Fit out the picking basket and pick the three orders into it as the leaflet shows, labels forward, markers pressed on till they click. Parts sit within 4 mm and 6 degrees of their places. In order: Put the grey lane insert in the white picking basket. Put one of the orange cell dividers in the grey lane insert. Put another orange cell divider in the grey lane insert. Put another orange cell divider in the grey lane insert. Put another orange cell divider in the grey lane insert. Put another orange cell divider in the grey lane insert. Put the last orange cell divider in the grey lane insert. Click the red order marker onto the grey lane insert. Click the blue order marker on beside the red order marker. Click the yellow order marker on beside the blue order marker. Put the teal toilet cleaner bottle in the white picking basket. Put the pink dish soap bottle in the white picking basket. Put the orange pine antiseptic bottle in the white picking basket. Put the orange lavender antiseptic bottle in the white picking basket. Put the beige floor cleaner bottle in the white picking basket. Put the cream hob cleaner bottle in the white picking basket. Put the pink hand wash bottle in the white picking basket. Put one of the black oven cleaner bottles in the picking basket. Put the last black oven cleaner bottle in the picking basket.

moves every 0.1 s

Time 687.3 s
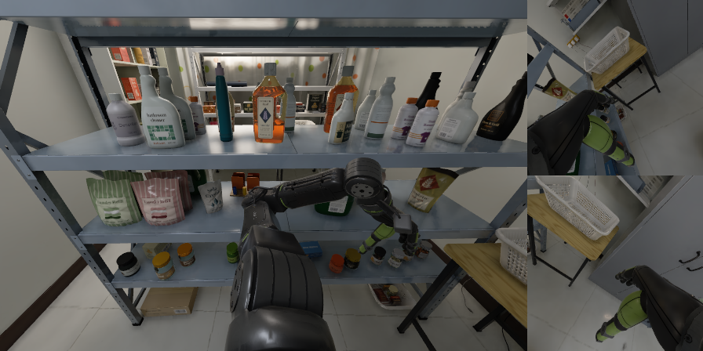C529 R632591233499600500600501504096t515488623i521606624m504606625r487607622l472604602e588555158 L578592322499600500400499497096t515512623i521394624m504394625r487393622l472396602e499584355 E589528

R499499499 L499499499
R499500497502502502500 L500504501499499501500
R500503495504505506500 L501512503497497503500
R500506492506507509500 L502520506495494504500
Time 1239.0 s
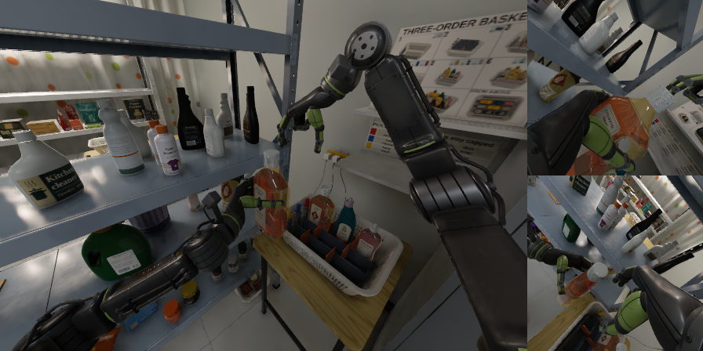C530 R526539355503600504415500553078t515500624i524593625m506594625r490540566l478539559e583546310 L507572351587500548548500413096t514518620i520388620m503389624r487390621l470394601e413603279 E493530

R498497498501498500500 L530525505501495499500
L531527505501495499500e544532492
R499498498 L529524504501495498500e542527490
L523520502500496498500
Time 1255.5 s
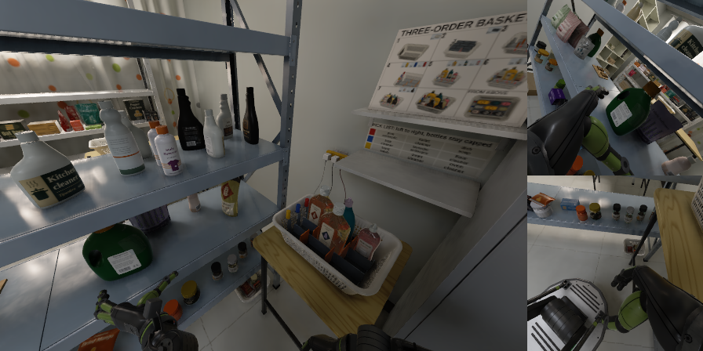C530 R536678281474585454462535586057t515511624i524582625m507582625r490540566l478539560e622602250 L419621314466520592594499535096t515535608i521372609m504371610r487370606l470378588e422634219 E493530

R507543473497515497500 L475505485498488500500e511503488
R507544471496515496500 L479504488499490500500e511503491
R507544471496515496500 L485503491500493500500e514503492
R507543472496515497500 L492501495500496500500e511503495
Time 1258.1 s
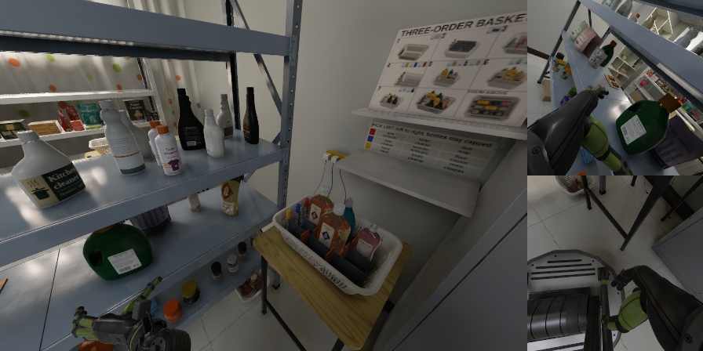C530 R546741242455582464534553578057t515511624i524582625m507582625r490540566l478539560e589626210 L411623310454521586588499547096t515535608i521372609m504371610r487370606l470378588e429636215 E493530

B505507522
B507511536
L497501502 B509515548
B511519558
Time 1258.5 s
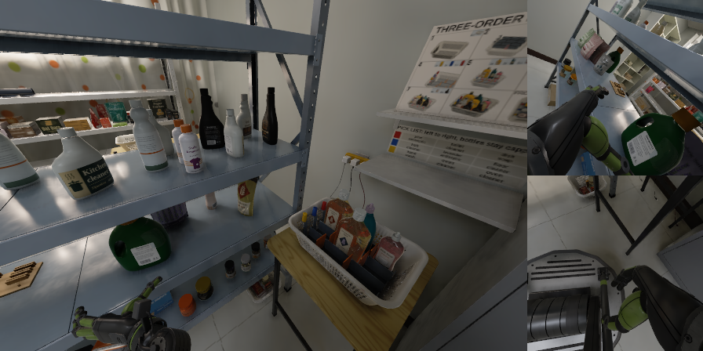C530 R546742242455582464534553578057t515511624i524582625m507582625r490540566l478539560e589626211 L411623310454521586588499547096t515535608i521372609m504371610r487370606l470378588e428636215 E493530

B513521566
B513522570
R500499500 B514523573
B514523572
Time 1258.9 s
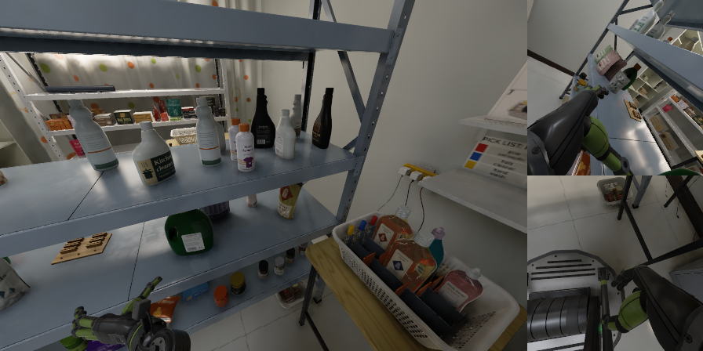C530 R546741242455582464534553578057t515511624i524582625m507582625r490540566l478539560e589626210 L411623310454521586588499547096t515535608i521372609m504371610r487370606l470378588e429636215 E493530

B513522569
B511520562
B510517554
B508513543
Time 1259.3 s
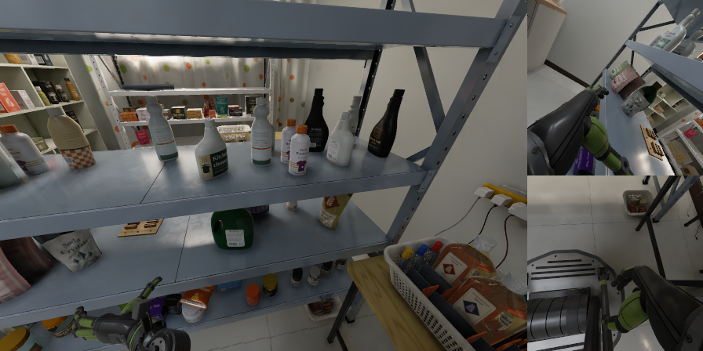C530 R547741242455582464534553578057t515511624i524582625m507582625r490540566l478539560e590626210 L411623310454521586588499547096t515535608i521372609m504371610r487370606l470378588e429636214 E493530

B506509531
B504505517
hold
hold
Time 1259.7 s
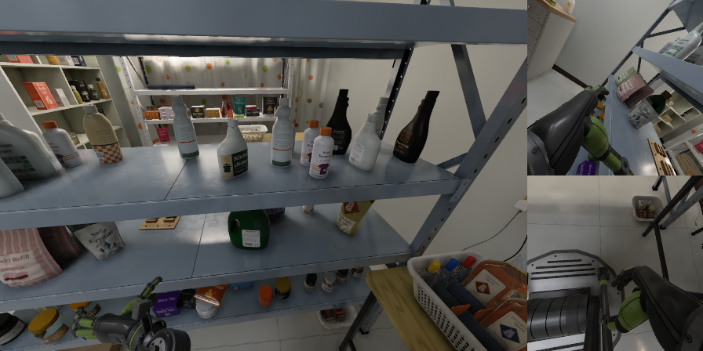C530 R547741242455582464534553578057t515511624i524582625m507582625r490540566l478539560e590626210 L411623310454521586588499547096t515535608i521372609m504371610r487370606l470378588e429636214 E493530

hold
hold
hold
hold
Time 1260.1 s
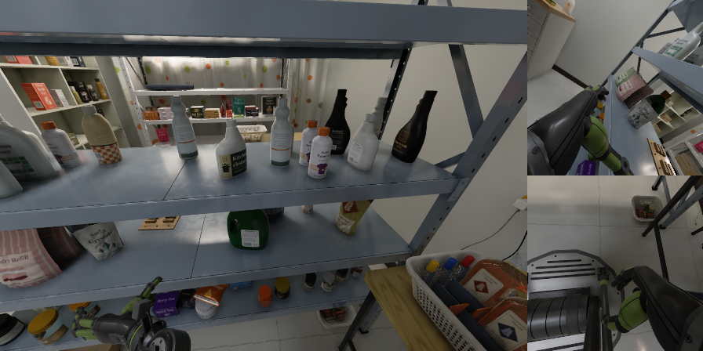C530 R546741242455582464534553578057t515511624i524582625m507582625r490540566l478539560e590626210 L411623310454521586588499547096t515535608i521372609m504371610r487370606l470378588e429636215 E493530

Lt500498502i500502503m500501501r500501500
Lt502492507i500509508m500506505r500503502l500499499
Lt502485512i500520514m500512510r500508507l500503503
Lt499481512i500517511m500513511r500517512l500507507
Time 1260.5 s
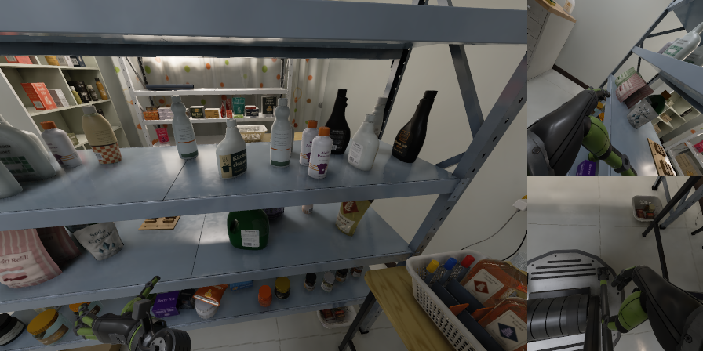C530 R546741242455582464534553578057t515511624i524582625m507582625r490540566l478539560e590626210 L411623310454521586588499547096t516528615i521380617m504377615r487374609l470379588e429636215 E493530

Lt501485508i500512507m500515510r500514510l501515513
Lt500491504i500506503m500512506r500514508
Lt500496501
Lt499499501l501504503
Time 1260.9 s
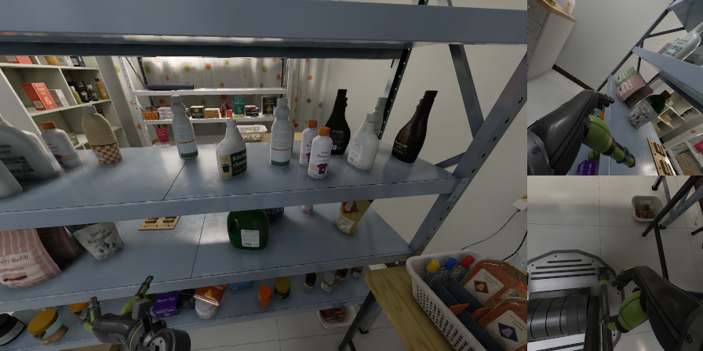C530 R546741242455582464534553578057t515511624i524582625m507582625r490540566l478539560e590626210 L411623310454521586588499547096t516512623i521393624m504393625r487391621l471393601e429636215 E493530

L499498501t499496501i500505501m500505500r500506501l501505503
L493488503500502500500t500492502i500503501m500502500
L485476506500503500500t500496501i500503501m500503500
L479465509499505500500e480495511
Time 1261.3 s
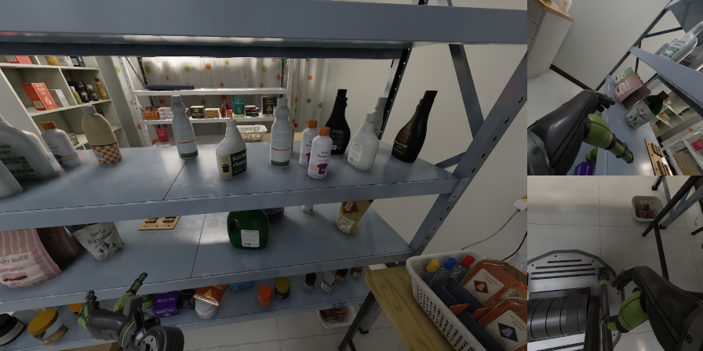C530 R546741242455582464534553578057t515511624i524582625m507582625r490540566l478539560e590626210 L408617311456521587589499545095t515507624i521397625m504396625r487397622l473399604e426635216 E493530

L475457511499506500500t500502500e475493516
L474455511500506500500e474491518
L474455510500506500500e473489520
L473454510500506500500e472487522
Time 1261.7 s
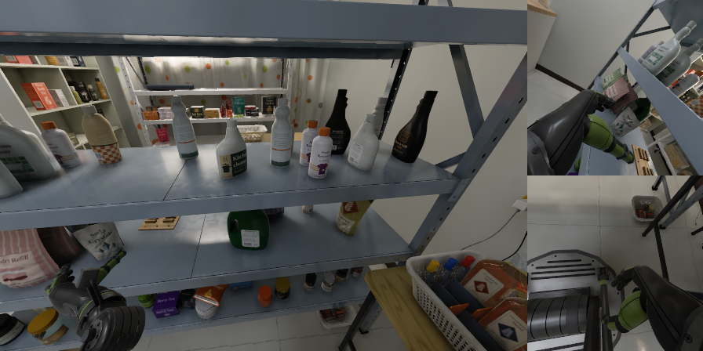C530 R546741242455582464534553578057t515511624i524582625m507582625r490540566l478539560e590626210 L397598315465521591593499536096t515509624i521398625m504397625r487397622l473399604e415631224 E493530

L474455510499506500500e473485524
L474455510499506500500e473482525
L474454511500506500500e473480525
L474454511500506500500e474477524
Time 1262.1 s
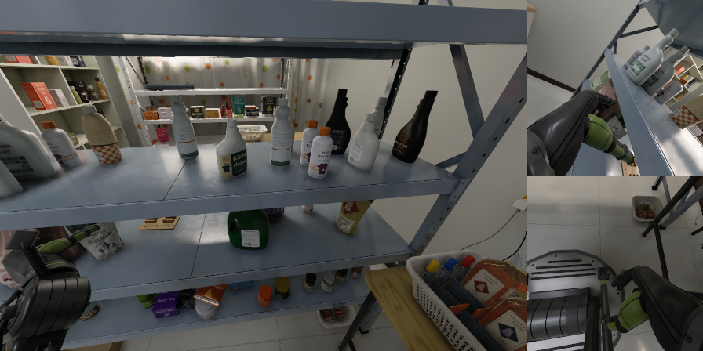C530 R546741242455582464534553578057t515511624i524582625m507582625r490540566l478539560e590626210 L386578320474522594596500527096t515509624i521398625m504397625r487397622l473399604e403623235 E493530

L474454510500506500500e475475523
L474455513500506500500e476473524
L475457516500506500500e479471524
L477462522500505500500e483471524
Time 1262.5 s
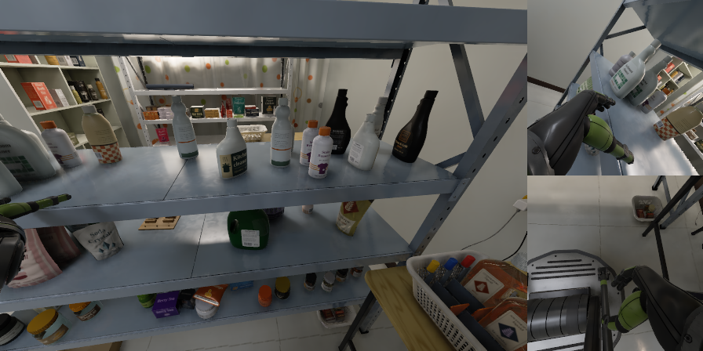C530 R546741242455582464534553578057t515511624i524582625m507582625r490540566l478539560e590626210 L375559326483522596598499518096t515509624i521398625m504397625r487397622l473399604e392611245 E493530

L480469529500504501500
L485478535
L489486538500502500500
L493493541
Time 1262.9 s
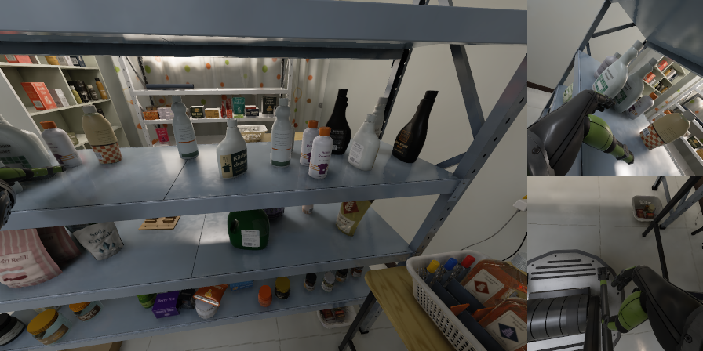C530 R547741242455582464534553578057t515511624i524582625m507582625r490540566l478539560e590626210 L367548340487523597599500513096t515509624i521398625m504397625r487397622l473399604e390602256 E493530

L495497542e507488524
L496499542e508488524
L496500543e510488525
L498501542
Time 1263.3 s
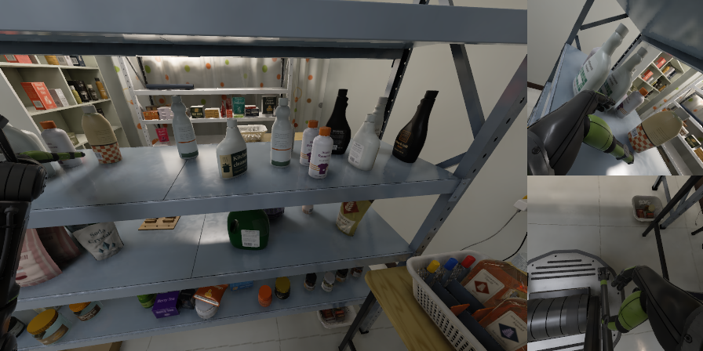C530 R546741242455582464534553578057t515511624i524582625m507582625r490540566l478539560e590626210 L364547358488523597599499513096t515509624i521398625m504397625r487397622l473399604e393596267 E493530

L498500542
L498501542
L497501542
L498501537
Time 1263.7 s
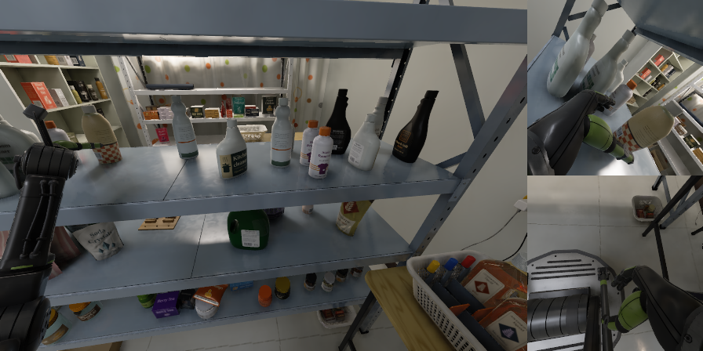C530 R546741242455582464534553578057t515511624i524582625m507582625r490540566l478539560e590626210 L361547376488523597599499513096t515509624i521398625m504397625r487397622l473399604e399589278 E493530

L500500530e510484516
L501500517
hold
L502500500500500501500
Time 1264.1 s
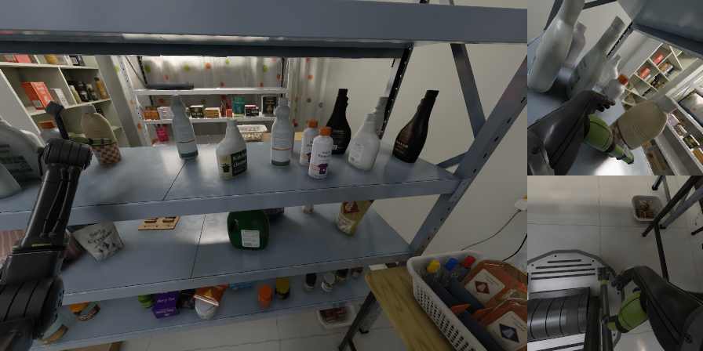C530 R546741242455582464534553578057t515511624i524582625m507582625r490540566l478539560e590626210 L361548385488522597599499513096t515509624i521398625m504397625r487397622l473399604e402585283 E493530

hold
L501499501
L501499508500499500500
L500498516
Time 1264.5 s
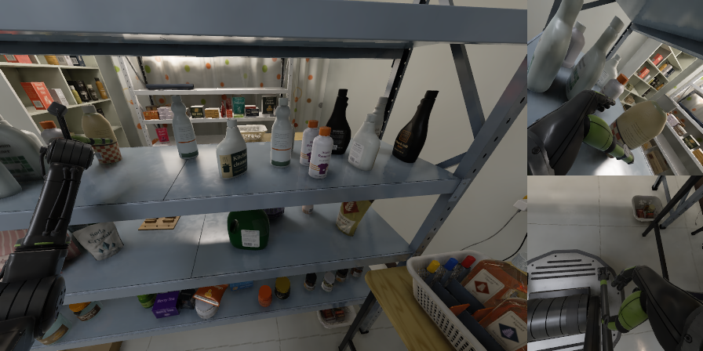C530 R547741242455582464534553578057t515511624i524582625m507582625r490540566l478539560e590626210 L361548386487522597599500513096t515509624i521398625m504397625r487397622l473399604e403584284 E493530

L500498521500499501500
L499498523
L499499520
L499499516
